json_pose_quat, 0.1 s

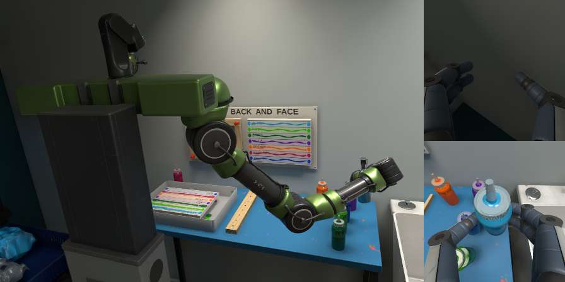R 612 -623 185, 80 -4 -60, 4 -99 12, 42, tips 0 -30 146, 12 29 146, -12 29 146. L 758 463 775, 80 28 53, 50 18 -85, 65, tips 0 41 145, 12 -41 146, -12 -41 146. Base. Camera -678 -573 805, 87 39 -30, 38 -92 -10
{"right": {"position": [0.612, -0.623, 0.185], "rotation": [0.044, 0.895, 0.043, 0.443], "gripper": 0.042, "thumb": [0.000, -0.030, 0.146], "index": [0.012, 0.029, 0.146], "middle": [-0.012, 0.029, 0.146]}, "left": {"position": [0.758, 0.463, 0.775], "rotation": [0.716, -0.395, 0.280, -0.502], "gripper": 0.065, "thumb": [0.000, 0.041, 0.145], "index": [0.012, -0.041, 0.146], "middle": [-0.012, -0.041, 0.146]}, "base": [0.000, 0.000, 0.000]}

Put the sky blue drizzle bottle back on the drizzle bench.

{"right": {"position": [0.612, -0.631, 0.117], "rotation": [0.016, 0.904, 0.011, 0.428], "gripper": 0.027, "thumb": [0.000, -0.021, 0.144], "index": [0.012, 0.022, 0.145], "middle": [-0.012, 0.022, 0.144]}, "left": {"position": [0.757, 0.463, 0.775], "rotation": [0.716, -0.396, 0.279, -0.503], "gripper": 0.066, "thumb": [0.000, 0.042, 0.145]}}
